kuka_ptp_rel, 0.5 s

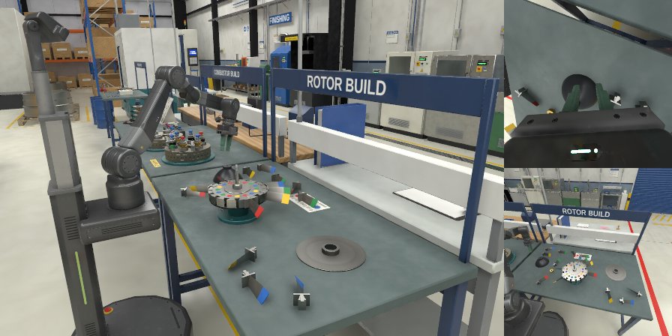R joints -29 50 58 1 86 95, 588 223 131, -23 -10 -97, 89 39 -25, 30. Torso joints 472. Base. Camera -52 -1519 593, 39 87 -29, 91 -42 -3

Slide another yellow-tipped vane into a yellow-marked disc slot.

PTP_REL {A1 10.53, A2 10.43, A3 -13.67, A4 3.02, A5 2.47, A6 11.38}
